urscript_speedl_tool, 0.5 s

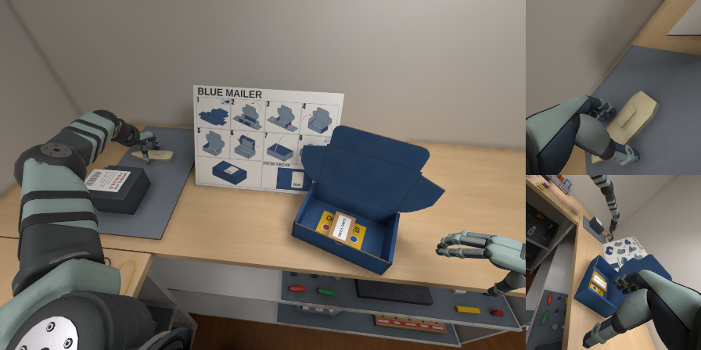R 363 429 168, -19 97 18, -71 -26 66, 81, tips 12 -10 103, 18 89 104, 3 89 106, -11 90 102. L -390 573 635, -1 100 -1, -7 -1 -100, 67, tips 13 0 105, 18 -79 106, 4 -81 105, -10 -81 102. Base. Head 28 47. Camera 1414, 0 73 68, 100 0 0

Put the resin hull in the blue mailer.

speedl(in_tool([0.000, 0.000, 0.000, 0.00, 0.00, 0.00]), a=5) # right
rq_move(0) # right
set_thumb([0.000, 0.000, 0.000]) # right
set_index([0.000, 0.000, 0.000]) # right
set_middle([0.000, 0.000, 0.000]) # right
set_ring([0.000, 0.000, 0.000]) # right
speedl(in_tool([0.001, -0.001, 0.001, 0.00, 0.00, 0.00]), a=5) # left
rq_move(39) # left
set_thumb([0.000, 0.011, -0.002]) # left
set_index([0.000, -0.005, -0.002]) # left
set_middle([-0.001, 0.004, 0.000]) # left
set_ring([0.000, 0.004, 0.000]) # left
set_base([0.000, 0.000, 0.000])
set_head([0.00, 0.00])
